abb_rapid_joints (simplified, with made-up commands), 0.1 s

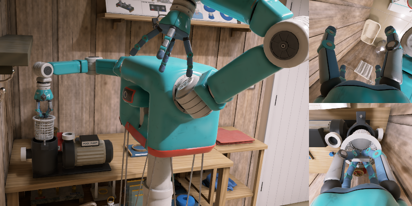R joints 38 81 -38 106 86 -90 81, 404 -444 289, -1 -1 -100, 66 -75 0, 10, tips 0 -12 122, 12 0 122, 0 11 122, -11 0 122. L joints 47 124 25 131 -38 105 -62, 176 329 633, 40 14 -91, -43 -84 -32, 126, tips 0 73 123, 73 0 123, 0 -73 123, -73 0 123. Torso joints 657. Base. Camera 485 1003 709, -39 -89 -23, -92 39 6
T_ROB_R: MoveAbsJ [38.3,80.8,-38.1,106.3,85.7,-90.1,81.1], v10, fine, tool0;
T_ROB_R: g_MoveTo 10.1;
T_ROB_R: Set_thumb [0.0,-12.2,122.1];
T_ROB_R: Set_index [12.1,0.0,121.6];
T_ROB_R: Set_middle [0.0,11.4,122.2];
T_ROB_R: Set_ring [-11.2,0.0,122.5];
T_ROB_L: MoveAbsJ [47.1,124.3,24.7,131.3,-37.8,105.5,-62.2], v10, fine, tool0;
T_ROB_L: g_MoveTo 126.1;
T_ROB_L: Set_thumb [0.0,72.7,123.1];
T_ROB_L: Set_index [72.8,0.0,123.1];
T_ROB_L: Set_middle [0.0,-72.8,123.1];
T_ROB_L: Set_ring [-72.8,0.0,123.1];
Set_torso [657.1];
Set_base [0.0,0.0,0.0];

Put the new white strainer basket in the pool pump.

T_ROB_R: MoveAbsJ [35.3,78.4,-39.7,105.0,82.3,-86.3,80.5], v300, fine, tool0;
T_ROB_R: g_MoveTo 0.0;
T_ROB_R: Set_thumb [0.0,12.3,104.2];
T_ROB_R: Set_index [-19.9,-2.0,96.6];
T_ROB_R: Set_middle [-1.0,-21.6,94.2];
T_ROB_R: Set_ring [22.8,-2.0,93.5];
T_ROB_L: MoveAbsJ [47.2,124.4,24.8,131.3,-37.8,105.5,-62.2], v10, fine, tool0;
Set_base [0.1,0.0,0.0];
